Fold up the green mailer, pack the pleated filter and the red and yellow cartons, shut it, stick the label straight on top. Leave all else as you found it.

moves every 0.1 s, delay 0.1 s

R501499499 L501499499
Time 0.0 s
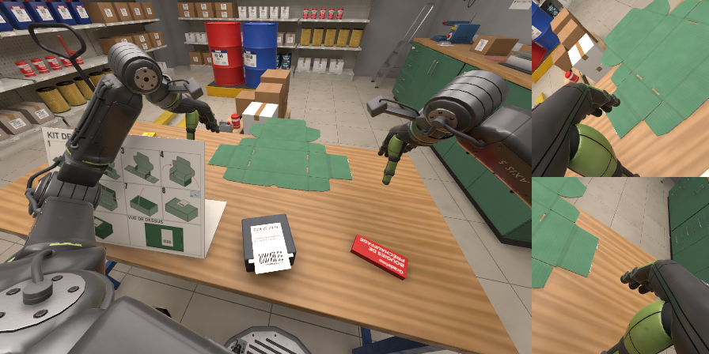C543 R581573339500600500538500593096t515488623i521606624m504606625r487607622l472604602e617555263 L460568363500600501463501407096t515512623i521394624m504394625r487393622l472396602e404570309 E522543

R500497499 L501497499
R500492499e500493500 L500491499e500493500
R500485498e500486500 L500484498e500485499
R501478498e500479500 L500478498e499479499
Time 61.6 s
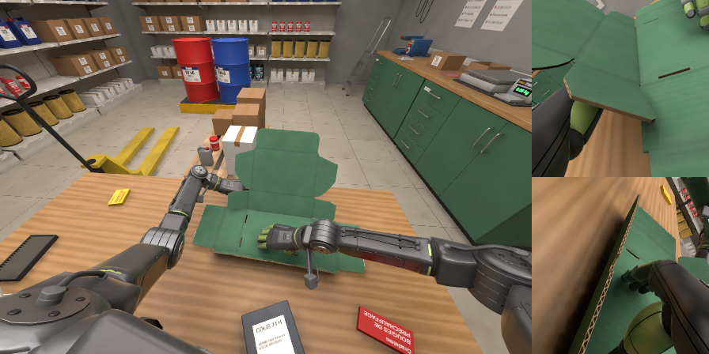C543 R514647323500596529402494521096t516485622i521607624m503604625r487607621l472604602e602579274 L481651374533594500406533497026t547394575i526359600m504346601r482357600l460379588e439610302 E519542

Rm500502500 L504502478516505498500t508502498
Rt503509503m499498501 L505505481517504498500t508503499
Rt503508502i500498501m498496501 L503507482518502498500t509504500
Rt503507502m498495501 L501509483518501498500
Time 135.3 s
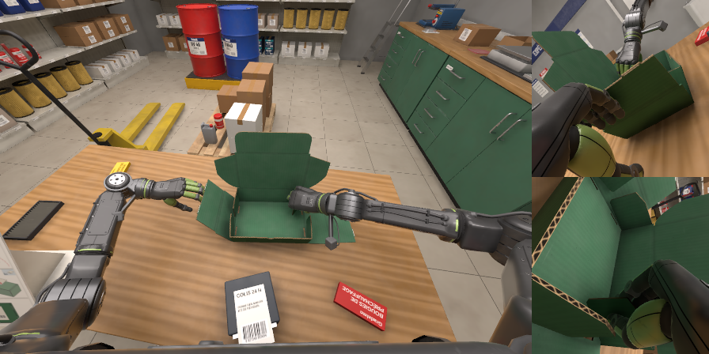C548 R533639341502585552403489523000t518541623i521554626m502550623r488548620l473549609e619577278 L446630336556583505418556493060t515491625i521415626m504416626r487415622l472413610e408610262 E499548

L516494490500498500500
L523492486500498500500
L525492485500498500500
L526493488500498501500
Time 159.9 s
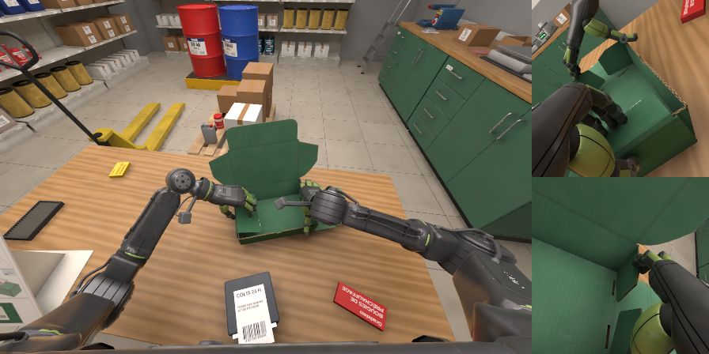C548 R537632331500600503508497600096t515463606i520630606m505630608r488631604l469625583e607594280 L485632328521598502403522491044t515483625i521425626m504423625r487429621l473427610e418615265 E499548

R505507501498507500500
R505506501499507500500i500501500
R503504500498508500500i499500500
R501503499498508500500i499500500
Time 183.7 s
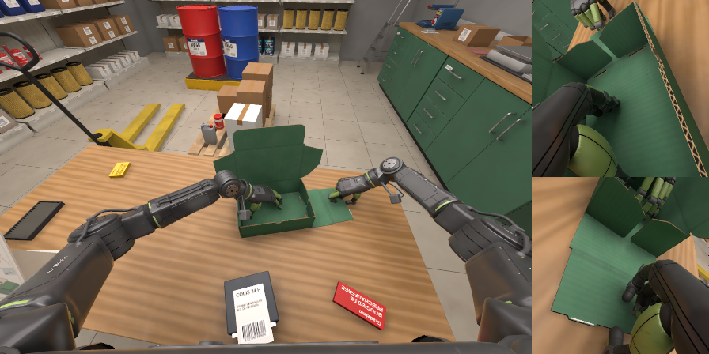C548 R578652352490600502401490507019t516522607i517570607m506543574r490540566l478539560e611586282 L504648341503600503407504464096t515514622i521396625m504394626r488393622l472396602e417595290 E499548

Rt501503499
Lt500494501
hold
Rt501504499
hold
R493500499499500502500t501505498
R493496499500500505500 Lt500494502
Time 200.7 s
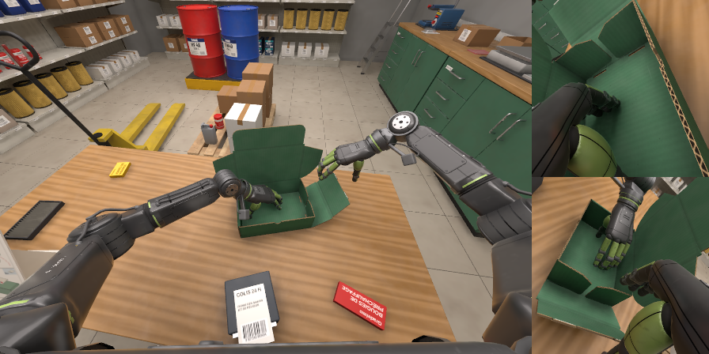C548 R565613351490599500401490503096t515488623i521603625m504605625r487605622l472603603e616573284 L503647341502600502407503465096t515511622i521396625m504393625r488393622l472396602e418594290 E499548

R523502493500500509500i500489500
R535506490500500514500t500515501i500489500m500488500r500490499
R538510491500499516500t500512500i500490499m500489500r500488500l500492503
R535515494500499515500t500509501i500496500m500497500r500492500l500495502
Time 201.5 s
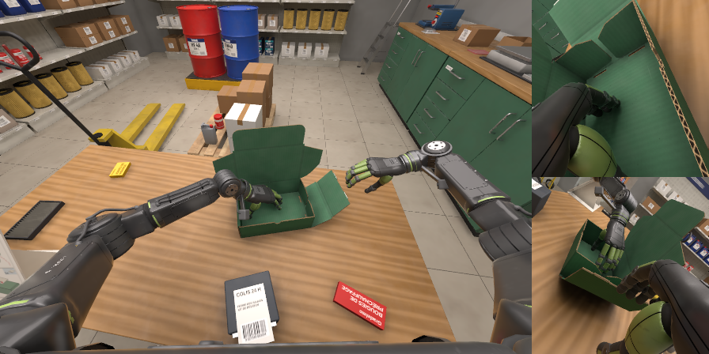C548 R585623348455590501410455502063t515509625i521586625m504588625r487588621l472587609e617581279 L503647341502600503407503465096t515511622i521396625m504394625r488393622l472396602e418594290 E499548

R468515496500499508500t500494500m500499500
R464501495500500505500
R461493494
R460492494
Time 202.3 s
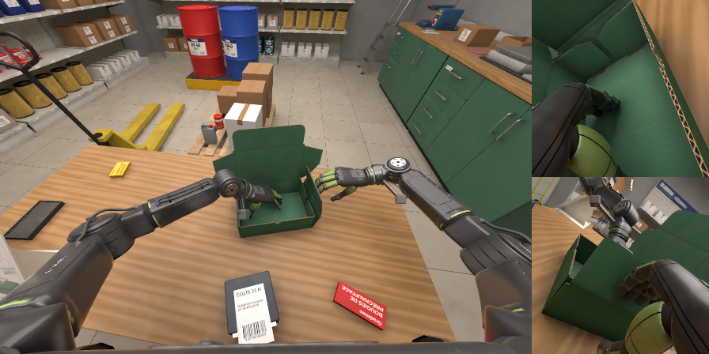C548 R556628344446584501416446501059t515510625i521584625m504584625r488586621l472587610e615589276 L503647341502600502407503465096t515511622i521396625m504394625r488393622l472396602e418594290 E499548

R475505496500500496500i501501500
R482505497500500495500
R490504498i501506501
Ri501505500 Lm501502502
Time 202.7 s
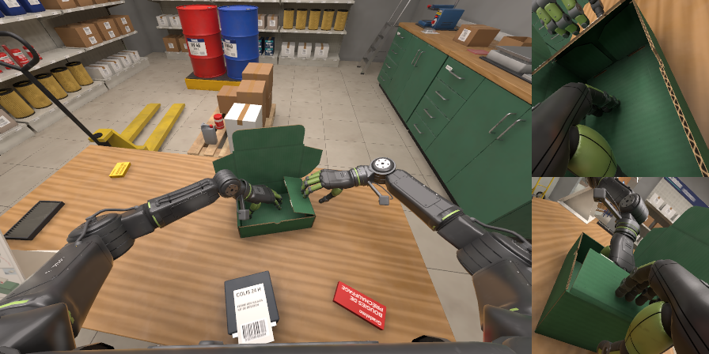C548 R546629343451587501413451501059t515509625i521582625m504584625r488586621l472587610e614590276 L503647341502600503407503465096t515511622i521396625m504394625r488393622l472396602e417594290 E499548

hold
R500502500i500501500
Ri499499500
Ri499498500
Rm500501501
hold
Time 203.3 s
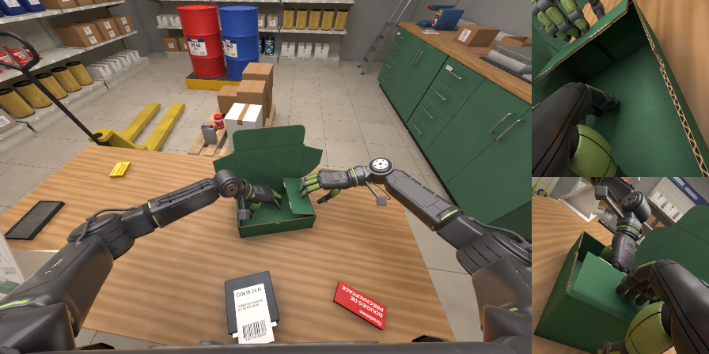C548 R545629343451587501413451501060t515509625i521586625m504584625r488586621l472587610e614590276 L503647341503600503407503464096t515511622i521396625m504394625r488393622l472396602e418594290 E499548

hold
hold
Rm500502501
Lm500502501
hold
hold
hold
Rm500502501
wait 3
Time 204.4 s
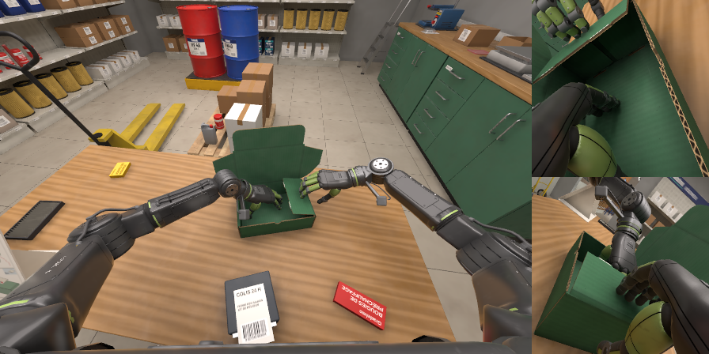C548 R545629343451587501413451501060t515509625i521585625m504584625r488586621l472587610e614590276 L503648341502600502407503464096t515511622i521396625m504393625r488393622l472396602e418594290 E499548

hold
hold
Lm500503502
hold
hold
Rm500503501
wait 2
R494503502500496500500t500502500i500497500m500499500r500497500l501499500
R488505504500492500500t500504500i500495500m500495500r500495500l501496500
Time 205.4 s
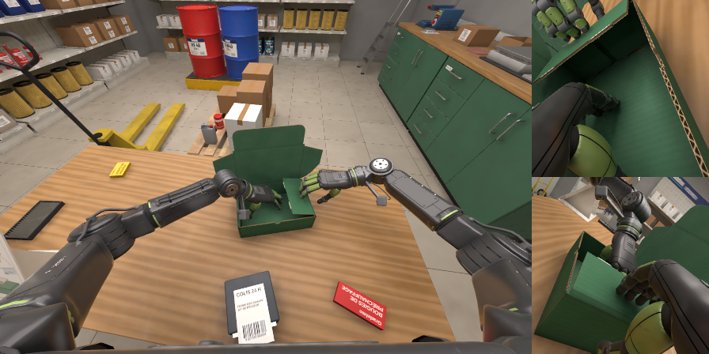C548 R545629343451587501413451501060t515509625i521585625m504585626r488585621l472587610e614590276 L503648341502600502407503465096t515511622i521396625m504394625r488393622l472396602e418594290 E499548

R485507502500494495500t500504500i500495500r500495500
R486507500500498489500t500504500i500495500m500495500r500495500l500492499
R489506499501499486500t500504500i500495500m500495500r500495500l500497499
R492504499501500485500t500504500i500495500m500501500r500495500l500497500
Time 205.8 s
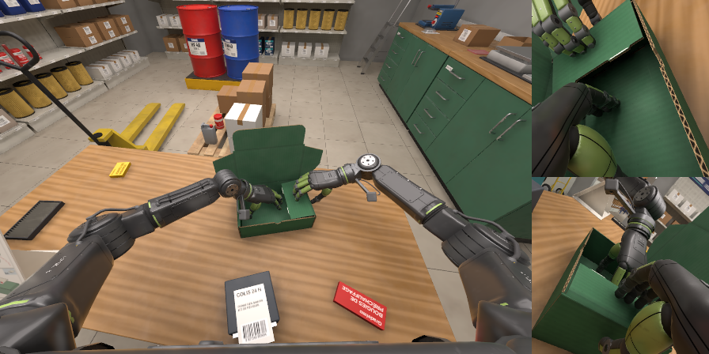C548 R539632343460591498409460495050t515514625i521579625m504580625r488579621l473579609e609590281 L503647341502600502407503465096t515511622i521396625m504393625r488393622l472396602e418594290 E499548

R494504499501500484500t500504500m500502500r500496500l500498500
R495505499501500484500t500504500i501500500
R496507500501500485500t500507499i500497500m500497500r500497500l500496500e497489510
R497509500501500486500r500497500e496490510
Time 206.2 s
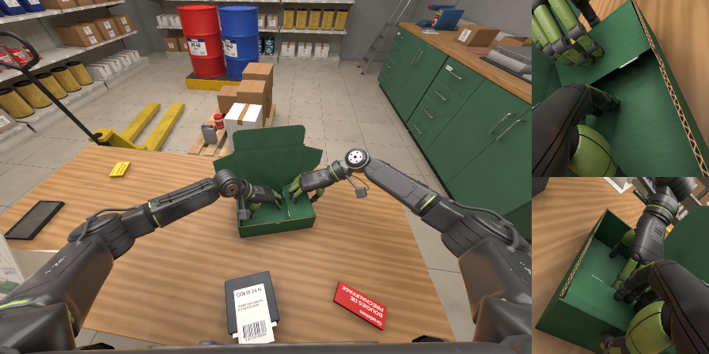C548 R538634343479598499402479494046t515516625i521575625m504581625r488575621l473577609e609586285 L503647341502600502407503465096t515511622i521396625m504393625r488393622l472396602e418594290 E499548

R498510499501500487500t501507499i500496500m500496500r500499500l500497500 Lm500503503
R498511499501500489500t501507499i500497500m500496500r500499500l500497500
R499511500500501492500t501508499i500497500r500499500l500497500
R500511500500501494500t501510499i500496500m500497500 Lm500503502
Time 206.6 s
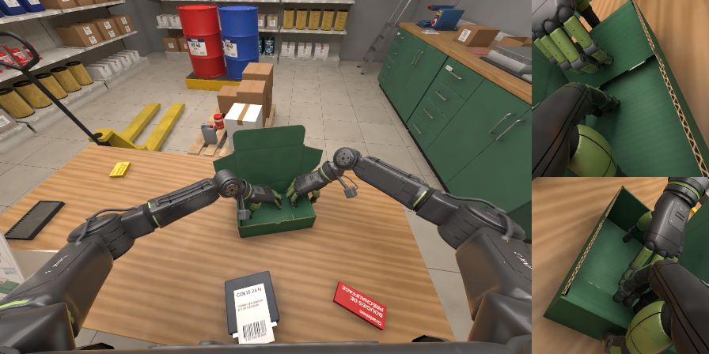C548 R538638343500600501400500494038t515519624i521571625m504575625r488573621l473573609e607583289 L503647341503600503407504465096t515511622i521396625m504394626r488393622l472396602e418594290 E499548

R502511500500501496500t501511498i500496499m500497499r500499500l500498500
R503511500500501498500t501512498i500495499m500497499r500499500l500498500 Lm500503501
R503511500500502499500t501512498i500495499m500496499r500499500l500497500
R504510501t501512498r500498500
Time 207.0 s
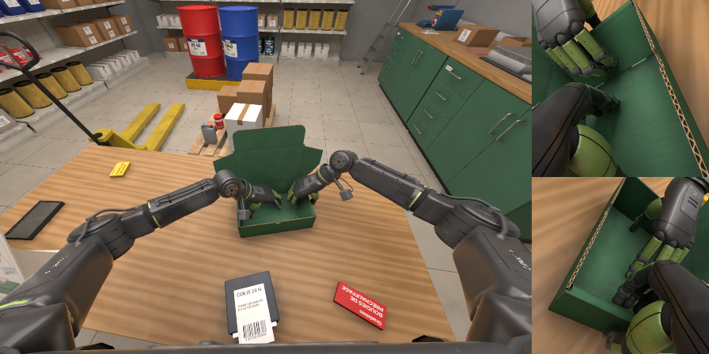C548 R539642343505600501400505496030t515524623i521567624m504572624r488571621l473571609e606583290 L503647341503600503407504465096t515511622i521396625m504394626r488393622l472396602e418595290 E499548

R505507509499497503500t501512498i500495500m500497500l500498500
R505504515499492506500t501512497i499494499m500497500r500498500l500498500
R504504514500493505500t500512497i499490498m500496500l500498500
Rt499512497i499487497m500494499r500497499l500498500 Lm501503501
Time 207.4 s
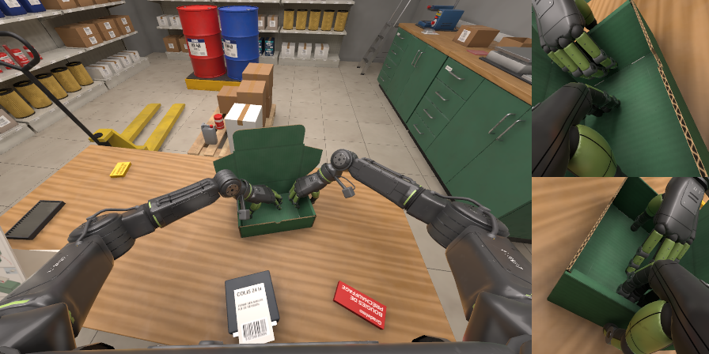C548 R540644347500600500400500490024t517530623i521568625m504570625r488570622l472567609e604585291 L504648341502600503407503464096t515510622i521396625m502392626r488393622l472396602e418595291 E499548

Rt498513497i499486497
Rt498515496l500498500 L498515495m503504501
Rt498516495i499486496m500495498 Lm503505501
Rt497517494m500494498
Rt497518494i499485495r500498500 Lm504505502
Rt497519493i499484495l500498500 Lm504506502
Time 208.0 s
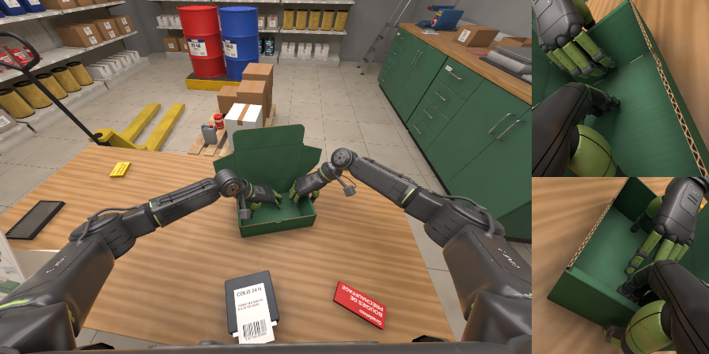C548 R540644347500600500401500489022t518530623i522566625m504568624r488569621l472565609e602585292 L503648341502600502407502464096t515510622i521396625m502392625r488393622l472396602e418594291 E499548

hold
Rt497521493i498484495m500493498r500497500l501498500 Lm504506502
Rt497522492i498483494l501499500
R503502505500501503500 Lm504507502
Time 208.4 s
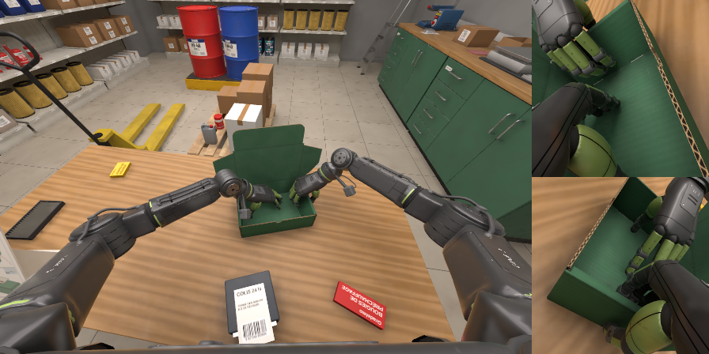C548 R540644347500600500401500489021t518530623i522566625m504567624r488568621l472564609e602585292 L503648342502600502407502464096t516510622i521396625m503392625r488393622l472396602e418594291 E499548

R504500505499501510500t497524491i499482494m500493498r500496499 L498515494
R504499505499501512500t498526490i499481493m500491497l501498499 Lm504507503
R503498505500501508500
Rt498525490i499481493m500492497r501496499l501497499 Lm504507503
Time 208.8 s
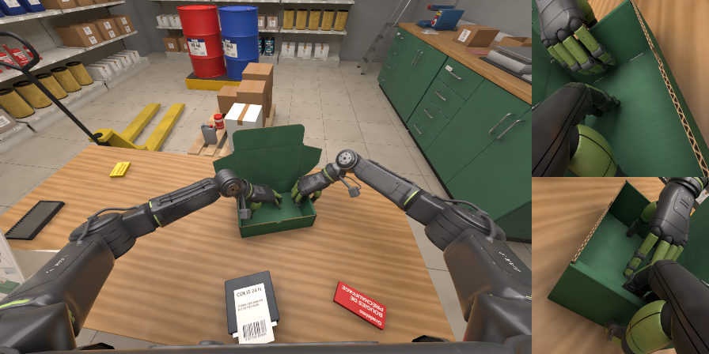C548 R541644347490599498401490489015t517533622i521563625m504565624r487566621l473565609e603587290 L503648341502600502407502464096t516510622i521396625m504393625r488393622l472396602e418594291 E499548

Rt497523491m500493498
Rt497523490i499486495r500498500l499500500
Rt497524489i499485494m500496499r500498500 Lm503507502
Rt497526488i499484494m500494499l500499500
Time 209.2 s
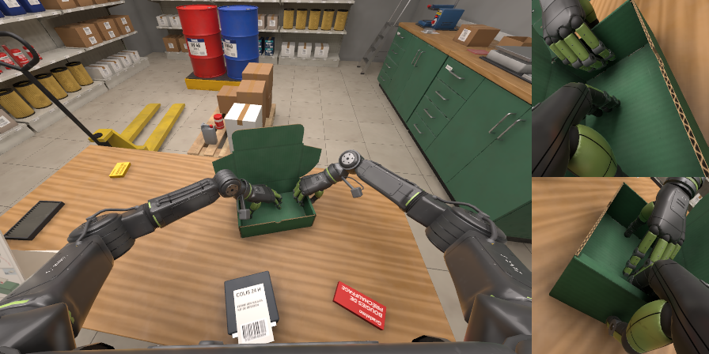C548 R542644347488599498401488489004t518538622i521557623m504559623r488562620l473563609e603587289 L503648342502600503407503463096t517511622i521396625m504393625r488393622l472396602e418594290 E499548

Rt498527487i499483493m500494498r500498500l500499500
Rm500493498r500498500
Rt498528487i500483493
R496498504t498528487r500498499l500499500
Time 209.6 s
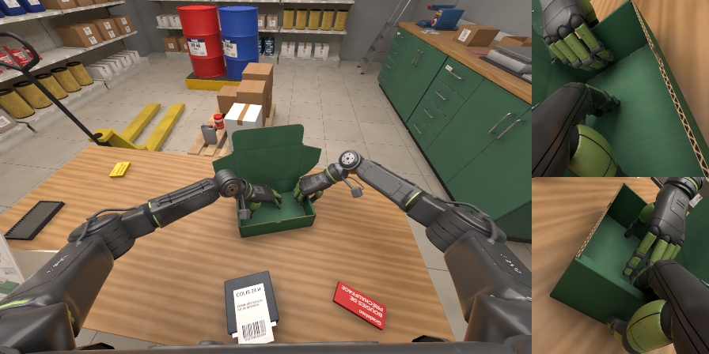C548 R542644347488599498401488489004t517538622i518556624m504558623r488560621l473562609e603587289 L503648342502600503407503463096t516511622i521396625m504394625r488393622l472396602e418594290 E499548

Rt497526488i503485494m501494497
Rt496520492i503488496m501496498r500499500 L498512492
Rt495516493i502490496m501497498 L499505491t500490504i500504501m502509501r500505500l501503502
Rt494514495i500491497r500500501 L500487490t499487503i500512500m501513500r500512500l501508505
Rt494512496i500493497m500497499r500499500 L500466492
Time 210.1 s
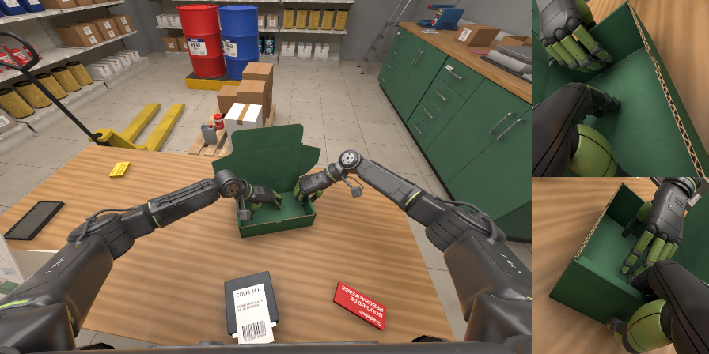C548 R541644347488599498401487489004t516537623i521556624m504558623r488560621l473562609e603587289 L503647340502600502407503464096t517509623i521398625m504394625r488395622l472396602e417594290 E499548

Rt495510497m500497499 L501449495t499496500i501507499m499504500r499510500l500507504
Ri500494498 L503447493500500501500t499499499m499504499r499504500l500505502
Rt497511497i499493498m500496499 L512457488500494501500i500501500m500501500r500503500
L521468483499487501500t500492501i500505501m500503500
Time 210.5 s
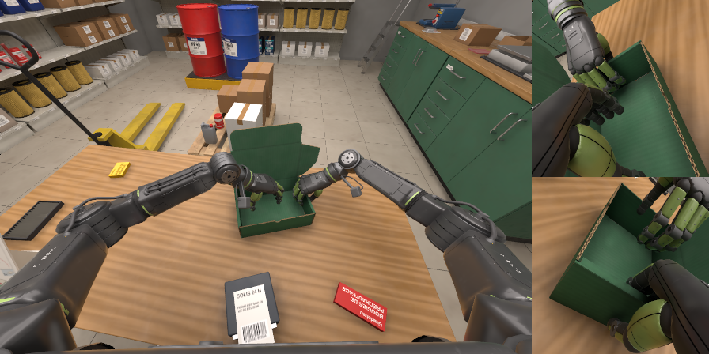C548 R541644347487599498401487489005t514537623i521556624m504558624r488560621l472562609e603587288 L504630337500600501407500464076t515499625i521409625m504406625r487408622l472406608e416588292 E499548

Rm500496498 L527481479499484501500t500498500i500501500
Rt498511496 L530490478499483501500t500501500i500499500l499496499
Rm500495498 L531495478499482501500t500503499
L530496479499482502500
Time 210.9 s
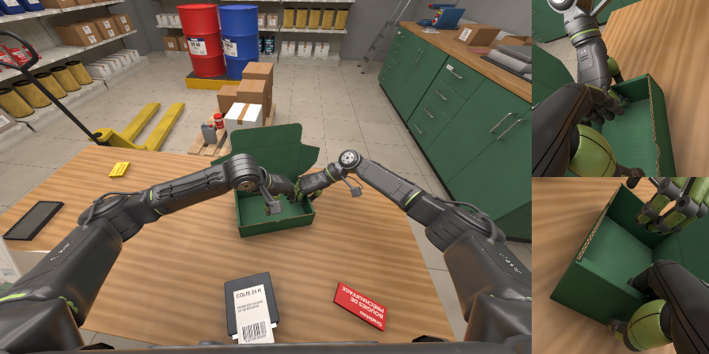C548 R541644347487599498401487489005t514537624i520556625m504558624r488560621l472562609e603587288 L517620328499600499419498442071t515496625i521410626m504409625r488409622l473410609e423587296 E499548

Rt499510497 L531497479500482501500
L533500481500483501500e541505505
L534509488500488501500e540505503
L533519495500493501500
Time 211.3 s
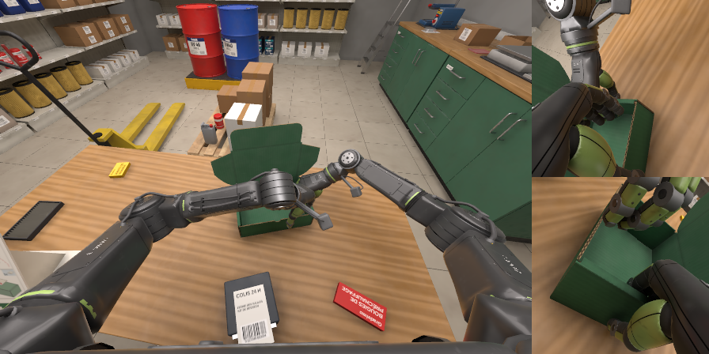C548 R541644347487599498401487489005t514537624i520556625m504558624r488560621l472562609e603587288 L531621320497600498436497423073t515497624i521410626m504409625r488409622l473408608e440591299 E499548

L521523497
L507520498
Rt500510497m501495497 L498515499
L496516498
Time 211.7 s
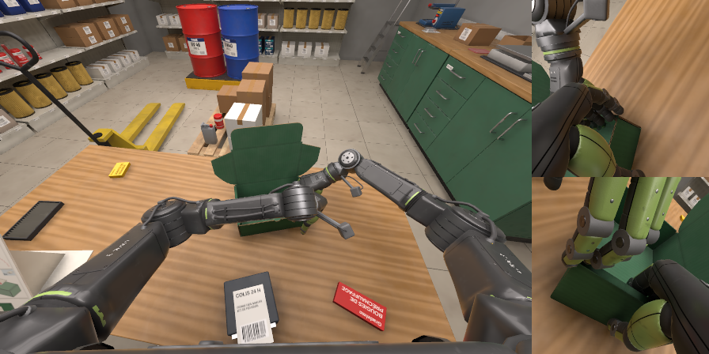C548 R541644348487599499401487489005t514537624i520556625m504558624r488560621l472562609e603587289 L539627320498600499439498420071t515497624i521409626m504411624r488409622l473408608e450594298 E499548

L495518497
Ri500494498 L493520497m501499502
L490522496m501499503
L489524496m501499504
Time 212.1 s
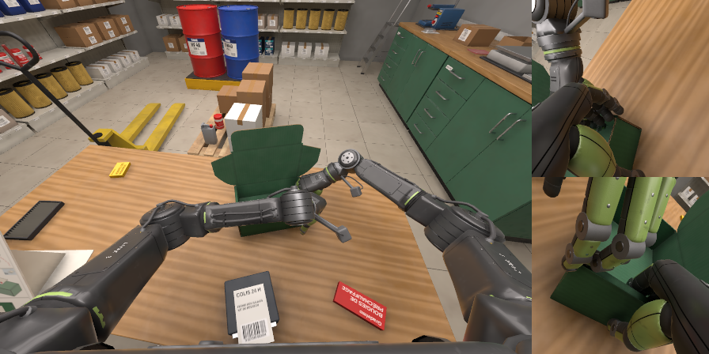C548 R541644348487599499401487489005t514537624i520556625m504558624r488560621l472562609e603587289 L539629321500600502439502421071t515497624i521409626m504412621r488409622l473408608e449595298 E499548

L489523496m500499506
hold
L491522496493499505500m499500507
Lm498501508
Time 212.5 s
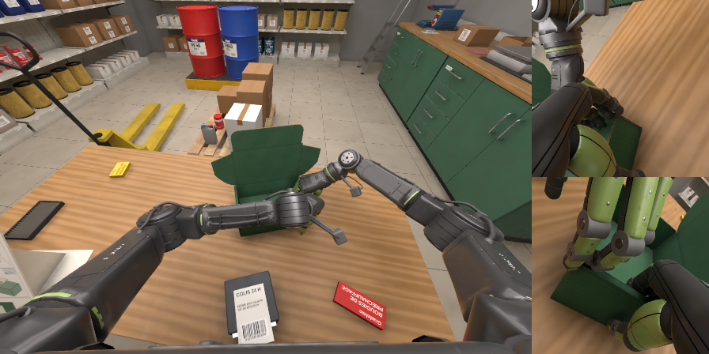C548 R541644348487599499401487489005t514537624i520556625m504558624r488560621l472562609e602587290 L538629321502600504439504421072t515497624i521409626m505410620r488409622l473408608e447596297 E499548

hold
Rt502510497 Lm498502508
Rt501508497i500495498m500496498 L492521497
Rt500503499i500498499m500498499l499500500 L491505499m498501507
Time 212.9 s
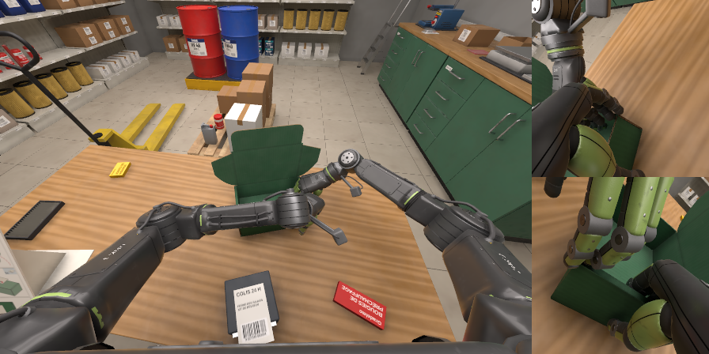C548 R541644348487599499401487489005t514537624i520556625m504558624r488560621l472562609e603587290 L538629321502600504439505421072t515497624i521409626m505410623r488409622l473408608e447596297 E499548

Rt500499500i500501500m500501500r500501500l500501500 L490485501492498505500t500494501i500504500m499506505r500504500l500504501e502487509
Rt500497500i500503500m500503500r500503500l500503500 L483469509493494501500t500487500i500511500m499511500r500512500l500512501e495483510
Rt500495500i500505500m500505500r500505500l500505500 L478456515495490496500i500511500m500504497l500512501e488483509
Rt500484500i500517500m500515501r500514500l500512500 L472456517496488494500t500490500i500511500m500509497r500511500l500508499
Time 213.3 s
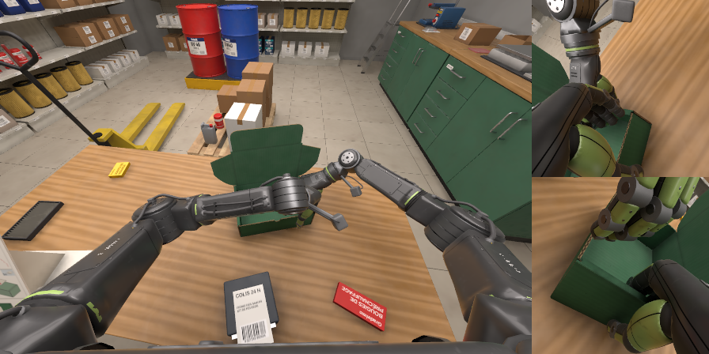C548 R541644347487599498401487489010t514534624i521559625m504560624r488562621l472564609e602587288 L533619322501600498444499417057t515489625i521416626m504417628r488416622l473417610e445592299 E499548

R499496497t501486500i500515500r500511500l500511500 L471459518497487493500t500496500i500502500m500509498l499503499
R499482498m500509501r500508500 L471459520497486493500t500499500i500503500m500504499
R499465499t501496500e508484503 L472460520497486493500t500493499i500506499m500502499
R500455500l500501500 L471460520497486493500t501480496i500514498m500504499
